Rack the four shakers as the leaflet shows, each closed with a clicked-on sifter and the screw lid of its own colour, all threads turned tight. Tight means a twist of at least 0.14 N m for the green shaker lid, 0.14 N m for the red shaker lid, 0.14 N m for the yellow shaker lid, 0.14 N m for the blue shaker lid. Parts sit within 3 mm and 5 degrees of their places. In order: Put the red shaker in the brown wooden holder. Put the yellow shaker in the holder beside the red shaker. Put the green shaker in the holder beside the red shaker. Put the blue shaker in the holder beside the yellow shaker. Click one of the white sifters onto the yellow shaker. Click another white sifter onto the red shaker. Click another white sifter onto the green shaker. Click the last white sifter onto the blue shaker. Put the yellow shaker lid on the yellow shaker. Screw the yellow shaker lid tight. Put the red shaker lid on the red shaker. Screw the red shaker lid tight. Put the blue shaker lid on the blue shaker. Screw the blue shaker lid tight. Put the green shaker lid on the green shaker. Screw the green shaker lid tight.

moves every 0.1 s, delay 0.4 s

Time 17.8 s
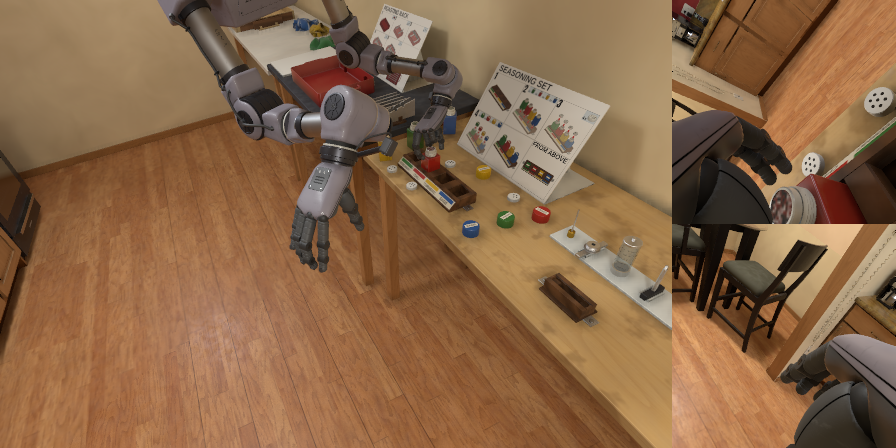C541 R483626375508599489438497422096t515488623i526605624m505606625r484606622l460602603e442601459 L550681535518595475584498554068t515495624i524412626m505412625r489460564l473463558e495615592

L461501540493466503500
L461501539495468502500
L465504535499475500500
L471509528506485498500
L482509517507493498500
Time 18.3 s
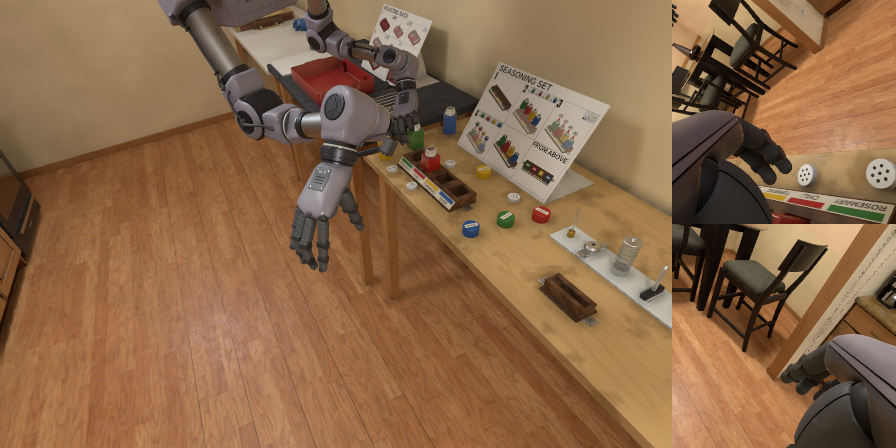C541 R483626375508599489438497422096t515488623i526605624m505606625r484606622l460602603e442601459 L533675552526596487536503593068t515495624i524412626m505412625r489460566l473463559e469607625

L491505508504497499500
hold
hold
L501502499t500499500
L501508500t500495500i500503500m500504500
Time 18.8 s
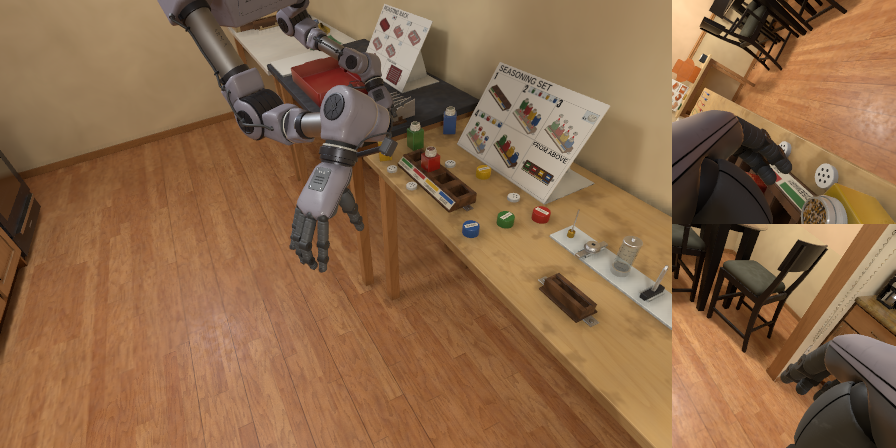C541 R483626375508599489438497422096t515488623i526605624m505606625r484606622l460602603e442601459 L517677568529596499499502600068t515495624i524412626m505412625r489460566l473463559e446596635

L501514500t500494500i500504500m500505500
L500517501t500495500i500505500m500505500
L500518500t500495500i500505500m500505500
L500517500t500496500i500505500m500505500
L500515500500499500500t500496500i500505500m500505500
